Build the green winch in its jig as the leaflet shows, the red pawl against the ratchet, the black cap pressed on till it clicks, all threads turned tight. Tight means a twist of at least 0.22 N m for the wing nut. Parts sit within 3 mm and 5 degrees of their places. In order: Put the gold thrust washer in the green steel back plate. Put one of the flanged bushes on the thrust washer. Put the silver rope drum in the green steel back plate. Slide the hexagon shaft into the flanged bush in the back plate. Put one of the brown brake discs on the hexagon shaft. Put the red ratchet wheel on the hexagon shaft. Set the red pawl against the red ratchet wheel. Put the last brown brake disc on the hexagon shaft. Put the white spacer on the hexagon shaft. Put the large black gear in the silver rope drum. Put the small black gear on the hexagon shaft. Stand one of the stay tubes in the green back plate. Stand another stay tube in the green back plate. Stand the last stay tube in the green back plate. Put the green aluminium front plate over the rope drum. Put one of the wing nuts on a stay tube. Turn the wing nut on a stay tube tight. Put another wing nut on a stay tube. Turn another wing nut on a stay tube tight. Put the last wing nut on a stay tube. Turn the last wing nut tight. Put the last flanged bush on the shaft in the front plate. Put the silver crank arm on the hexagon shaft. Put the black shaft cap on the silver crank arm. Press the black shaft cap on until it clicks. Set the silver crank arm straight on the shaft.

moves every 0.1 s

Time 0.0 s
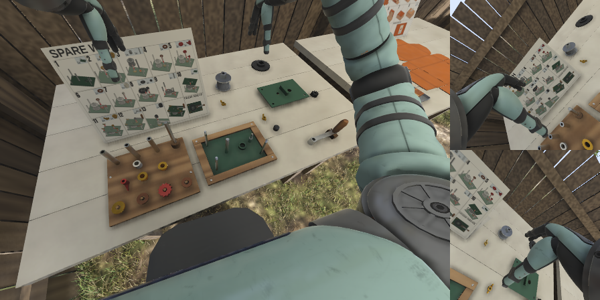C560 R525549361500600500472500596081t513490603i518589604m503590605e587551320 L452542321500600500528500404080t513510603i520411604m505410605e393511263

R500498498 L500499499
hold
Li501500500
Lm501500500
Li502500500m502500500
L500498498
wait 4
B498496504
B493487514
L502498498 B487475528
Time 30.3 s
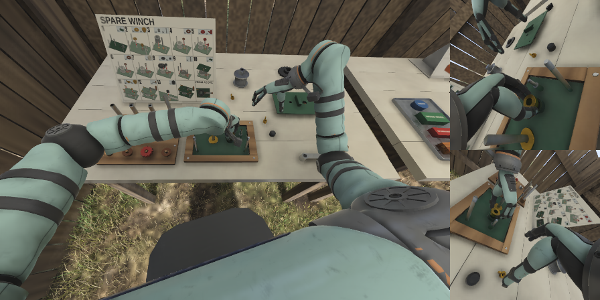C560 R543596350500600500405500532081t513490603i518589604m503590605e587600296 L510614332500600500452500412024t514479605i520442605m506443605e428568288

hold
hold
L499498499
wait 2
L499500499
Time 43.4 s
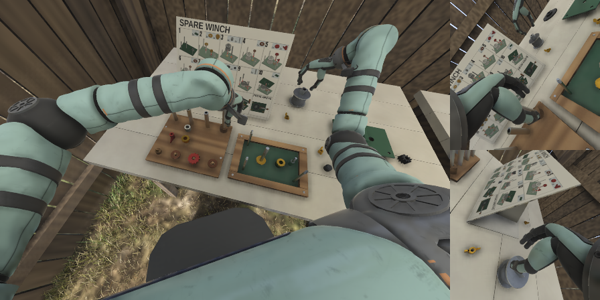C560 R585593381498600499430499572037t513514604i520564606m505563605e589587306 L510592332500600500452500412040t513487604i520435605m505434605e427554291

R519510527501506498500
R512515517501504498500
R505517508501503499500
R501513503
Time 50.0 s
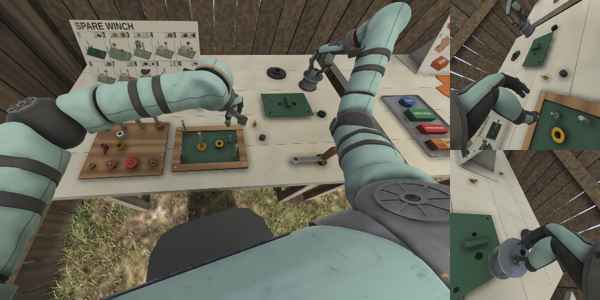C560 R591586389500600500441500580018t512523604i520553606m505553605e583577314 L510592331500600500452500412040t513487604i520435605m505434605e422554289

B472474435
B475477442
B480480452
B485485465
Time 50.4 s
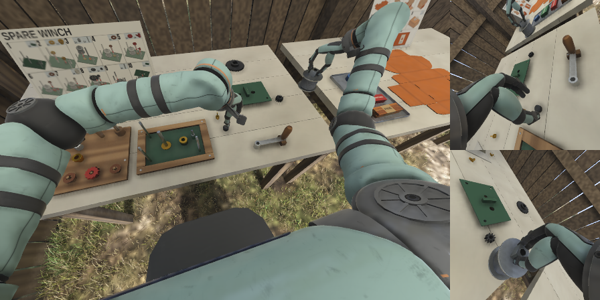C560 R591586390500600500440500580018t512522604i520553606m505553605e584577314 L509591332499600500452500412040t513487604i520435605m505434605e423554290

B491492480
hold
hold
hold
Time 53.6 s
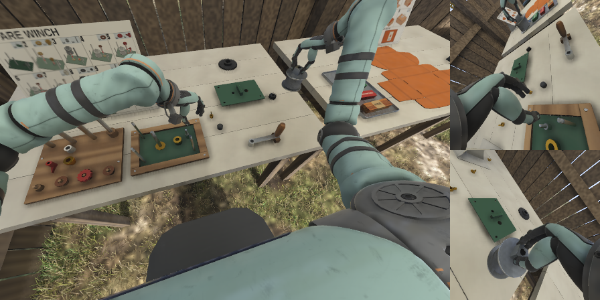C560 R567578378500600500446500584018t512523604i523552606m506554606e583586309 L477591331500600501440501420040t513487604i520435605m505434605e398557276

R457497479499503500500e491510497 L448499498500506500500
R457497479499502500500t506532485i494481491m499485493e490508498 L448499498500506500500
R457497480500503501500e490506500 L448499498499506501500
R457496480500503501500e497501501 L449498498499506501500
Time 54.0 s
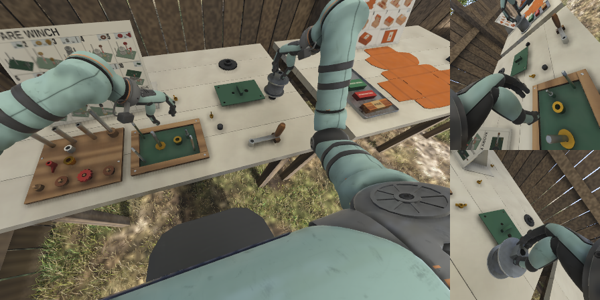C560 R548578370501600501450500587018t512522604i523551605m506554606e580590308 L454591331500600500433500426040t513487604i520435605m505434605e385557263

R457496480499503501500e501496502 L449499499500506500500
R457497480499503500500 L449499499500506500500
R458497480500503500500 L449498498500506500500
R458496480500503501500t507532485e484497508 L449499498500506501500
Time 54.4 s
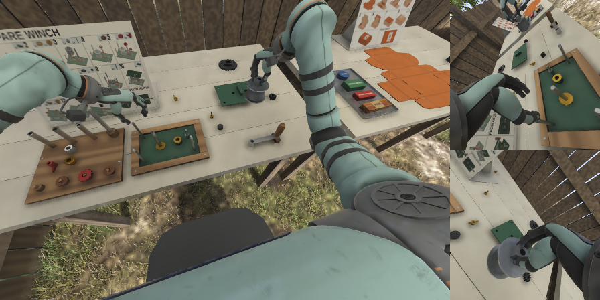C560 R530578362501600500454500589018t512522604i523551605m506554606e579588310 L431592331501600500426501433040t513487604i520435605m505434605e378557253

R457496480500503501500e487492510 L451499498500506501500
R457496480500503501500e491485512 L455501498500506501500
R459496480500503501500e485486512 L464505499500505501500
R459497480500503500500e478489512 L475510499500503500500
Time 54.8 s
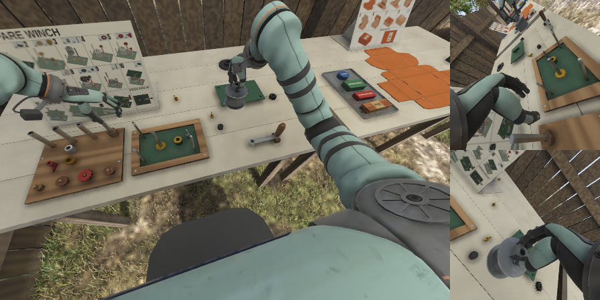C560 R511578353500600500459500591018t513522604i523551605m506554605e573583314 L412593331500600500420500439040t513487604i520435605m505434605e376557248

R458497480499503500500e478484513 L486508499
R458496480499503501500t507533485i494480491e479479513 L493505498500501501500
R460496480500503501500e474482511
R460496480500503501500i496481491e469485509
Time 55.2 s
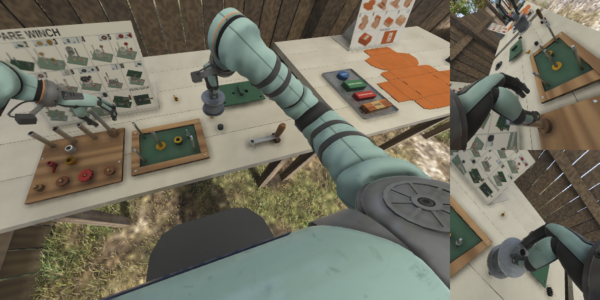C560 R492578345501600500463500593018t516522604i516553605m506551605e563575320 L407596330500600500419500441040t513487604i520435605m505434605e376559247

R459496480500503501500i501482493m499489495e470478509 L502498499
R458496480500503501500e468477507
R459496481500503500500t499532485
R459496480500503500500t498532485i500480492
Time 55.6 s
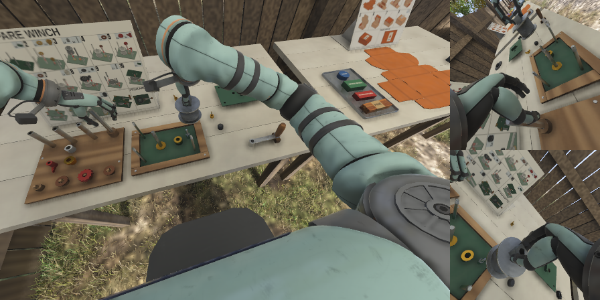C560 R474578337501600500468500595017t519523604i518554606m505551605e548565323 L408596330500600500419500441040t513487604i520435605m505434605e376559247

R460496480500503501500e459491494 L501498499
R461496480500502501500t497532486
R463496481500502501500
R466496483500502501500
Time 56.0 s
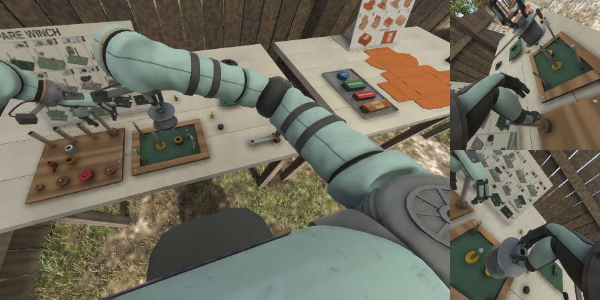C560 R456578329501600500472500596018t513523604i522553606m506554606e531560320 L408597331500600500419500441040t513487604i520435605m505434605e376559247

R473496486500502501500t504531486i495480491m499485493e475485493
R480497489500502501500e483481496
R488497493e490486497
R494497496t507532486m497485493e495492498
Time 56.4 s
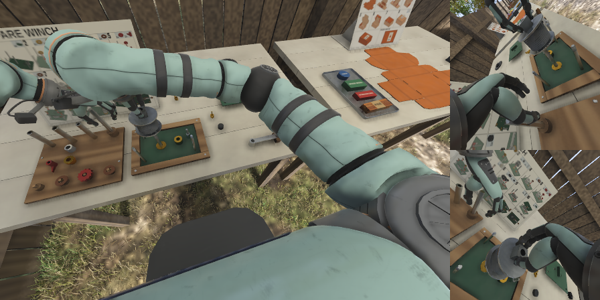C560 R446578324501600500475500597017t510522604i525550605m508554606e523553317 L408596331500600500419500441040t513487604i520435605m505434605e376558247

R499502497e499497500
R501507498e502500501
R502506499t509533486i492482492e502500501
R502503500e502498501
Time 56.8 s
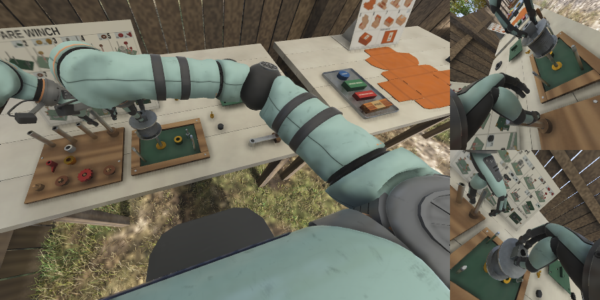C560 R445582324500600500475500597017t510522604i526550605m506554606e523552317 L408596331500600500419500441040t513487604i520435605m505434605e376558247

R502500499t510533485i491481491e501499500
hold
hold
Ri500483493m499489494
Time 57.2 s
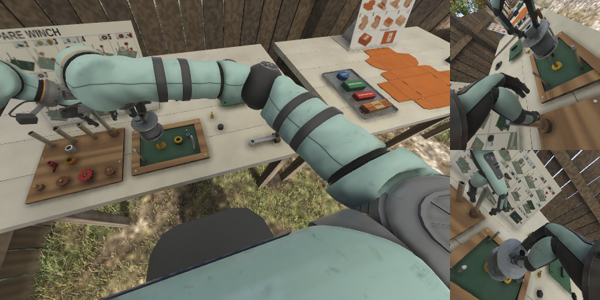C560 R445583324500600500475500597017t518521605i515552605m505550604e523552318 L408596331500600500419500441040t513487604i520435605m505434605e376559247

Rt502534484i502484494m500491496
hold
Rt498533485i499481492
hold
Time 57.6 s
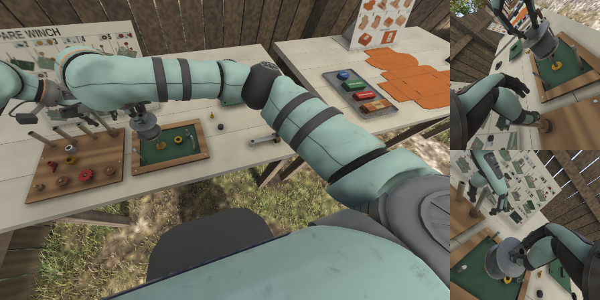C560 R445583324500600500475500597017t520523604i517554606m506551605e523552318 L408596331500600500419500441040t513487604i520435605m505434605e376559247

R503497499t497532486i500480492m499490495 L502497499
R504497500 L503497499
Rt497532486
L503498499
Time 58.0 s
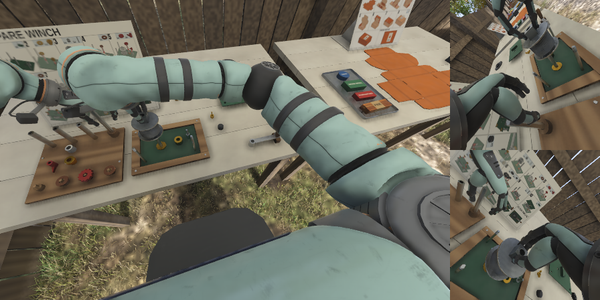C560 R445583324500600500475500597018t514522604i521553606m506553605e524552318 L408596331500600500419500441040t513487604i520435605m505434605e376559247

hold
Rm499486493
hold
R502496498501499500500
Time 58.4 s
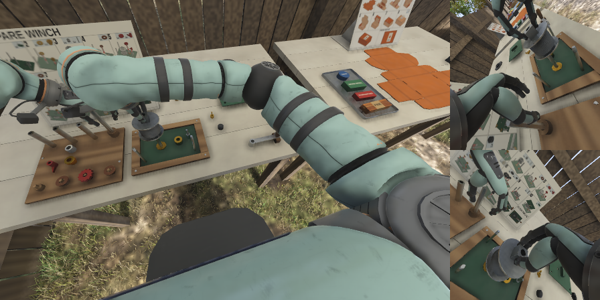C560 R445583324500600500475500597018t510523604i521552606m507554606e524552318 L408596331500600500419500441040t513487604i520435605m505434605e376559247

R502496498502498500500
R502497498504497499500t507532486m497485493
R502497498506495499500
R502496498505496499500
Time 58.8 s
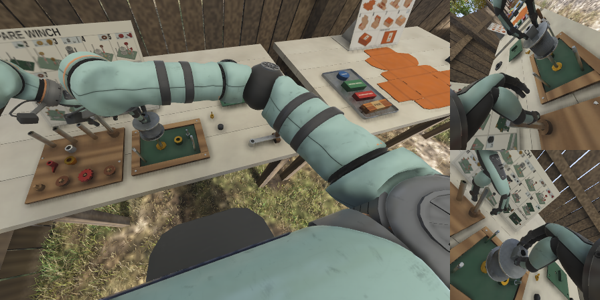C560 R446583324501600506469495595018t510523604i521552606m507554606e524552318 L408596331500600500419500441040t513487604i520435605m505434605e376559247

R502496498503498500500t508532485
hold
hold
hold
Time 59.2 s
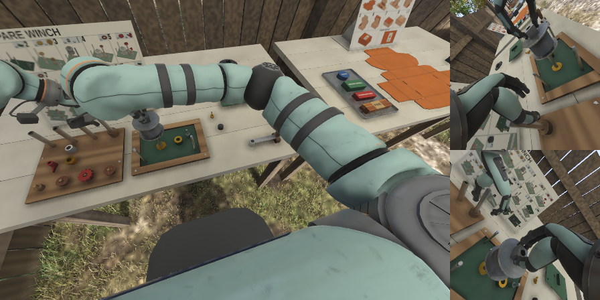C560 R446583324501600509468492594018t511522604i521552606m506554606e524553318 L408596331500600500419500441040t513487604i520435605m505434605e376559247

R500498499502501499500
R500499499504503499500t508532485
R500500498
R501500498
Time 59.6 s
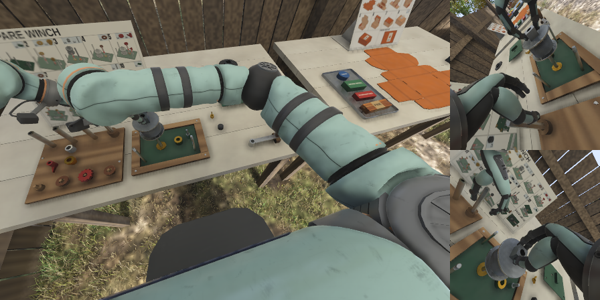C560 R445584324503599512470489595018t513522604i521552606m506553605e523552317 L408596331500600500419500441040t513487604i520435605m505434605e376559247

R502501499
R502502499
R502502499
hold
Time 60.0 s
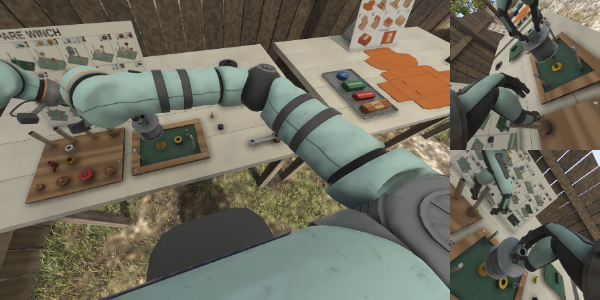C560 R445585324502599512470489595018t515522604i521553606m506553605e523553318 L408596331500600500419500441040t513487604i520435605m505434605e376559248

hold
R502500499
R502499499
R502495499
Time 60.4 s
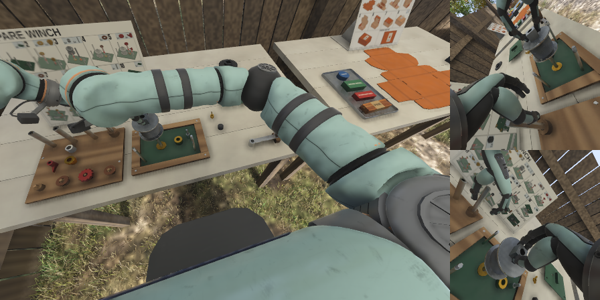C560 R445584324502599512470489595018t515522604i521553606m506553605e523553318 L408596331500600500419500441040t513487604i520435605m505434605e376559248

R502492499
R501492499
R501493498t503532485
R502494498
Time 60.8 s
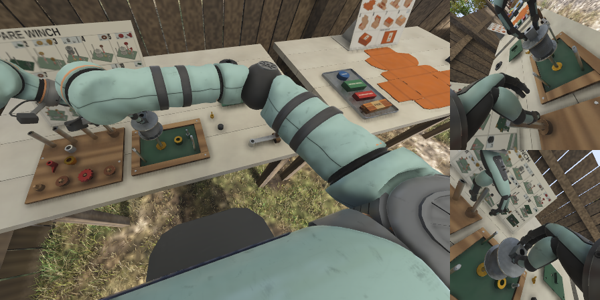C560 R445583324503599512470489595018t515522604i521553606m506553605e523551317 L408596331500600500419500441040t513487604i520435605m505434605e376559247

hold
hold
hold
hold
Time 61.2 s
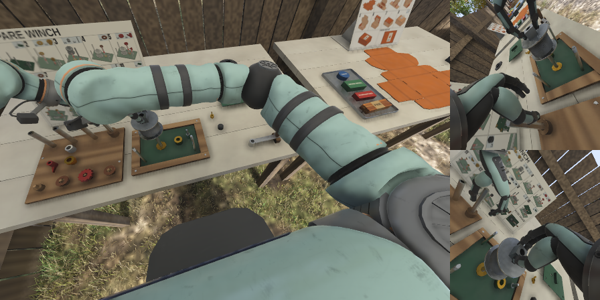C560 R445583324503599512470489595018t515522604i521553606m506553605e523551318 L408596331500600500419500441040t513487604i520435605m505434605e376559247

hold
Rt502532486
hold
hold
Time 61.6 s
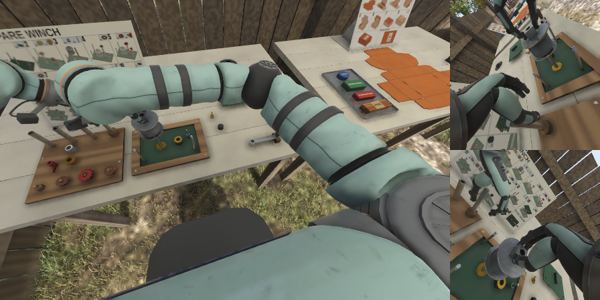C560 R445583324503599512470489595018t514522604i521553606m506553605e523551318 L408596331500600500419500441040t513487604i520435605m505434605e376559247

R502498498500500499500
R503499498500500498500
R503500498
R502501499
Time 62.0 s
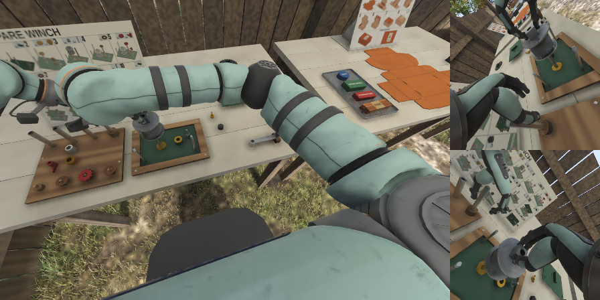C560 R446583324504599512470490595018t514522604i521552606m506553605e523551317 L408596331500600500419500441040t513487604i520435605m505434605e376559247

R502502499
R502502499
hold
hold
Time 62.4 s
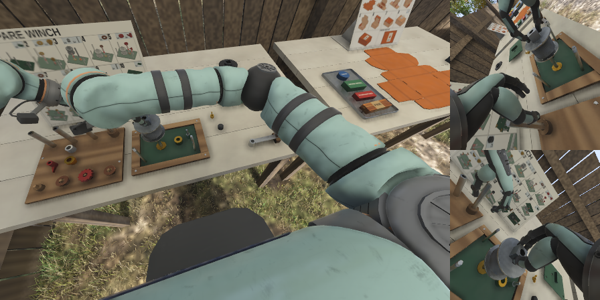C560 R446585324505599512470490595018t514522604i521552606m506553605e523553317 L408596331500600500419500441040t513487604i520435605m505434605e376559247

R501497498
hold
hold
hold
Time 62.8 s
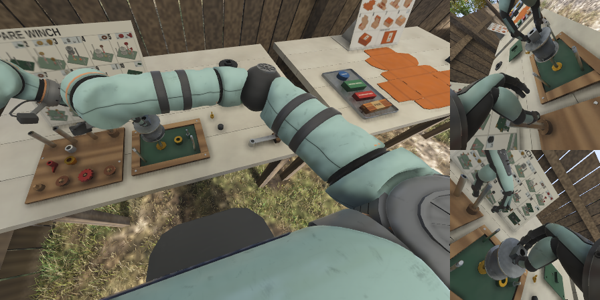C560 R446586324505599512470490595018t513522604i521552606m506553605e523553317 L408596331500600500419500441040t513487604i520435605m505434605e376559247

R502500499
R502505499500501500500
R501513499
R501520498
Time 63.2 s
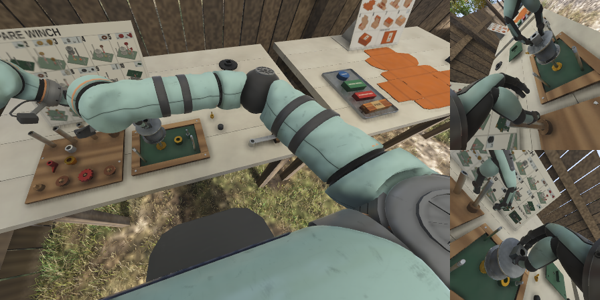C560 R445590324505599512471490595018t513522604i521552606m506553605e522555317 L408596331500600500419500441040t513487604i520435605m505434605e376559247

R501525498500501500500
R501525499
R502522499
R502517498
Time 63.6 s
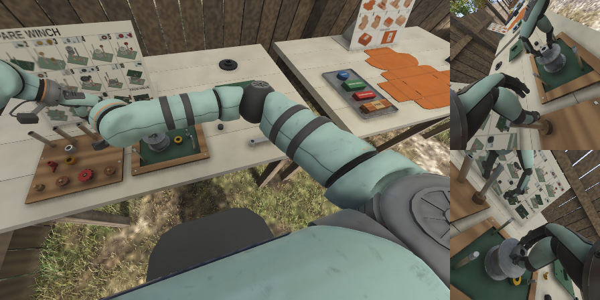C560 R445601324505599512472490595018t513522604i521552606m506553605e523562316 L408596331500600500419500441040t513487604i520435605m505434605e376559247

R501510498
R501502498
R502498498500501500500
hold
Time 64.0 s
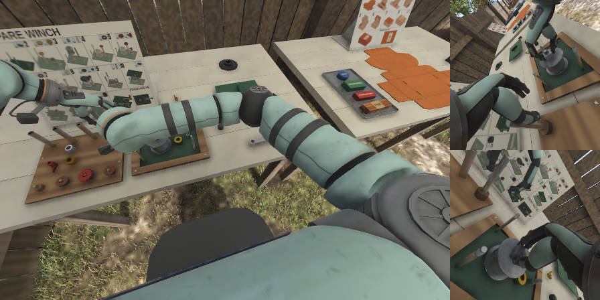C560 R446605324505599512472490596018t513522604i521552606m506553605e523564315 L408596331500600500419500441040t513487604i520435605m505434605e376559247

R501497498500500500500
hold
R502498499t503525490i496485494m499489495 L501497499t500497500i500502500m500503500
Rt501509498i499495499m500496499 L501493499500499500500t500495500i500505500m500505500
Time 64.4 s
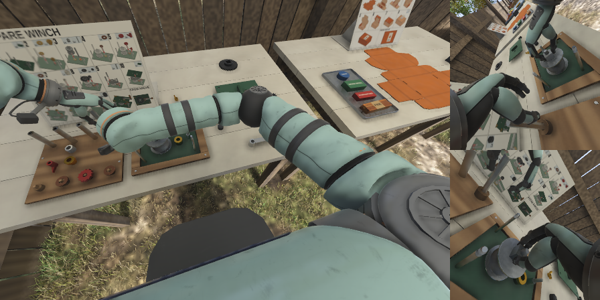C560 R445605324505599511472490596018t513522604i521552606m506553605e523564315 L408596331500600500419500441039t513487604i520435605m505435605e376559247

R501497498t500499500i501500500m500501500 L501488499500498500500
Rt500499500i501501500m500501500 L499480500500495500500t500496500i500504500m500504500
R501496499t500498500i500502500m500501500 L497473501500491500500t500499500i500499500m500501500
R502493499i500502499m500502499 L495475502500487500500t501487497i499506499m500506498
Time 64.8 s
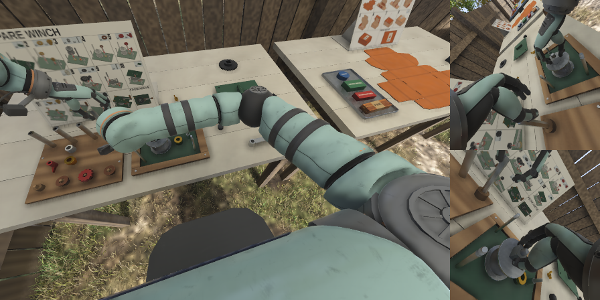C560 R445605324505599512472490596023t512520604i521555606m506556606e523564315 L407588331500600500424500434030t513482604i520440605m505440605e375554247

R502488499t500495499i500506499m500505499 L494482502500484500500t500499500i500501500m500501500
R501479499t500493500i500509499m499508499 L494490502501483500500t501490498i500505499m500505499
R502472500t500496500i499507500 L494496503501483500500t502477491i499512497m499512496
R504476501500498500500 L494498503500483501500t499503501i500499501m500499501
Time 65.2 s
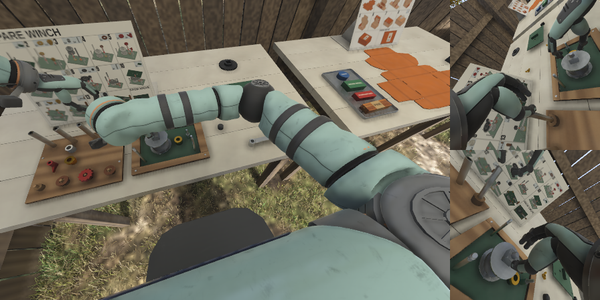C560 R445597324505599511472490596036t512514604i521563605m506563605e522560316 L404584333501600501443501418010t514469602i520446604m505447603e374551244

R506484503500496500500 L494498503500483501500t499511503
R511491506499492500500 L494498503500483500500
R516496509499489501500 L495498502500485500500
R519499512499486501500 L496498502500487500500
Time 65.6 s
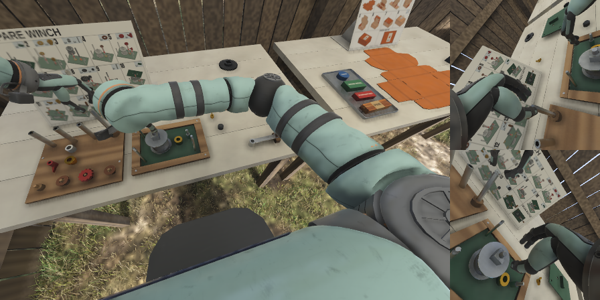C560 R449593327503599511461491592037t512514604i520564605m505564605e530559320 L401584334500600500466500406024t513479604i520442606m505442605e373548243

R521499513498484500500 L497498501500490500500m500499500
R522499514498483500500 L498498500500494501500
R521498514498483500500 L500499500
R521498514498483500500 L501502499
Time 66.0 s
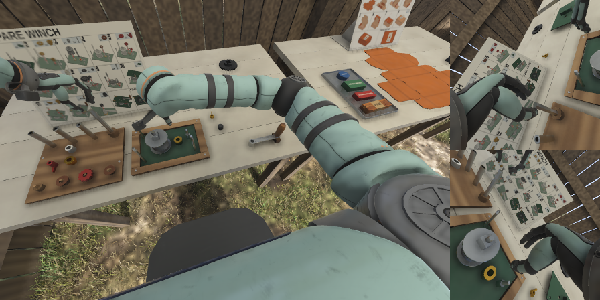C560 R458593333501600509439494579037t512514604i520564605m505564605e545562323 L399584335500600500475500403026t513480605i520442606m505441605e373548242

R522498514498483500500 L501503499
R522499514498483500500 L501502499
R521499514498483500500
R521499514499483500500
